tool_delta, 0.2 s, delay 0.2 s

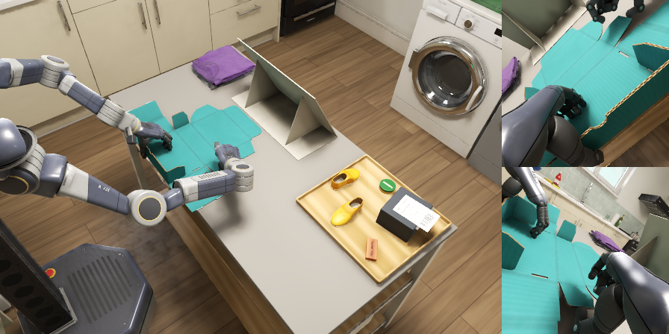R -115 1081 941, -23 90 38, -21 -42 88, 30, tips 15 16 107, 16 78 108, 6 44 74, -10 40 66, -22 39 60. L -341 1093 1008, -4 100 -3, -88 -5 -46, 72, tips 15 -3 124, 20 -94 125, 3 -85 124, -12 -85 122, -28 -86 109. Base. Camera 1111, 0 76 65, 100 0 0

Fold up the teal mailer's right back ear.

R513535498499501500497t504503499i500500500m500500500r500500500l500500500 L499504514494499500495t501495500i501501501m500501501r500499500 B500500500
